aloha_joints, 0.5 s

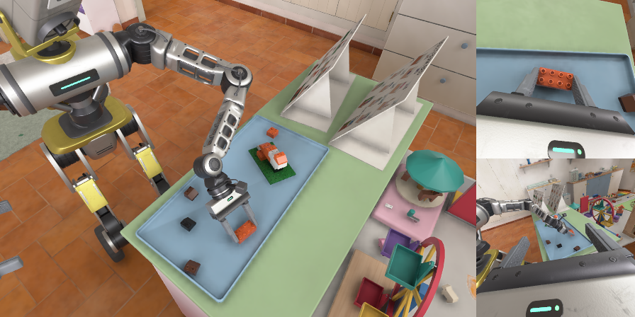R joints 44 48 -5 89 -53 89 -51, 456 -239 343, 10 98 -17, 99 -10 3, 110. L joints 69 38 -93 96 -152 60 78, 581 160 24, 70 1 -72, 2 -100 0, 62. Torso joints 321. Base. Camera 856 -93 774, -49 42 -76, 65 76 0
[1.211, 0.665, -1.616, 1.669, -2.661, 1.054, 1.364, 0.57, 0.766, 0.839, -0.091, 1.558, -0.925, 1.545, -0.894, 1.00, 0.321, 0.000, 0.000, 0.000]

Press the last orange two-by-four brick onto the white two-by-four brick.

[1.315, 0.877, -1.588, 1.878, -2.520, 1.061, 1.236, 0.48, 0.766, 0.839, -0.091, 1.557, -0.925, 1.545, -0.894, 1.00, 0.321, 0.000, 0.000, 0.000]
